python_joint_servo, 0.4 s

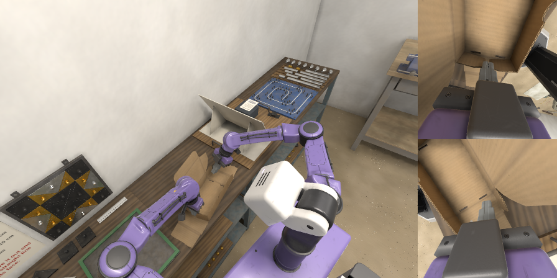R joints 104 57 65 100 -48 -59 -41, 544 -182 62, 16 49 -86, 99 -7 14, 0. L joints 110 22 65 104 -51 -83 27, 446 34 59, 1 0 -100, -95 -31 0, 0. Torso joints 673. Base. Camera 27 213 976, 56 -41 -72, -66 -74 -9
right.servo_j([1.817, 0.990, 1.131, 1.743, -0.845, -1.034, -0.712])
right.gripper.move(0.000)
left.servo_j([1.923, 0.391, 1.140, 1.810, -0.894, -1.447, 0.463])
left.gripper.move(0.000)
torso.move(0.673)
base.move(0.000, 0.000, 0.000)

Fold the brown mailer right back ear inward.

right.servo_j([1.736, 1.139, 1.112, 1.772, -1.046, -0.573, -0.714])
left.servo_j([1.897, 0.347, 1.137, 1.759, -0.901, -1.433, 0.454])
left.gripper.move(0.007)
